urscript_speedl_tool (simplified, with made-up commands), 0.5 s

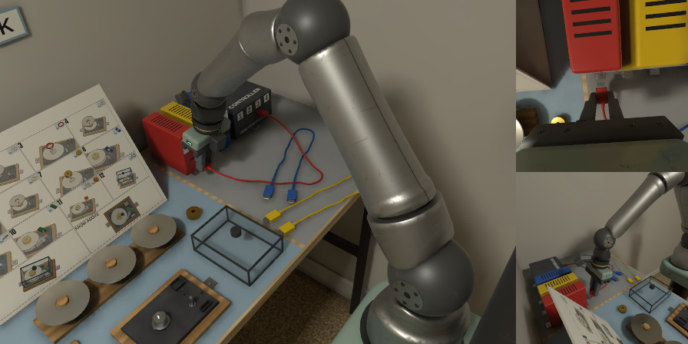R -160 674 851, -18 97 14, 63 0 78, 20. Base. Camera 725, -3 64 77, 100 5 0

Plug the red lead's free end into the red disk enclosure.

speedl(in_tool([0.037, 0.001, 0.008, 0.00, 0.00, 0.00]), a=5)
rq_move(255)
set_base([0.000, 0.000, 0.000])
